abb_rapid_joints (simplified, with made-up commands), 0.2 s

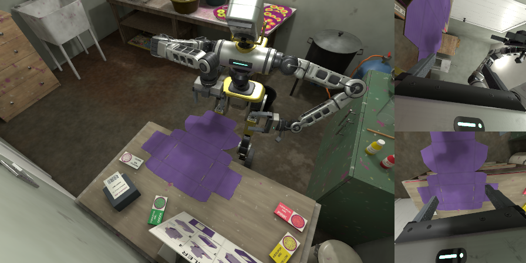R joints 118 24 -91 95 -63 98 -107, 399 -58 319, 0 0 -100, 0 100 0, 110. L joints 34 85 -78 127 10 40 -51, 285 135 150, 20 -98 -1, 2 -1 100, 110. Torso joints 434. Base. Camera 994 172 969, -54 -27 -80, -39 92 -5
T_ROB_R: MoveAbsJ [118.4,23.7,-91.5,94.8,-63.1,97.6,-107.4], v10, fine, tool0;
T_ROB_R: g_MoveTo 110.0;
T_ROB_L: MoveAbsJ [33.6,84.8,-78.2,126.8,10.4,39.6,-51.5], v10, fine, tool0;
T_ROB_L: g_MoveTo 110.0;
Set_torso [434.2];
Set_base [0.0,0.0,0.0];

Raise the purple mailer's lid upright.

T_ROB_L: MoveAbsJ [33.0,84.7,-78.5,127.0,9.3,40.8,-52.2], v50, fine, tool0;
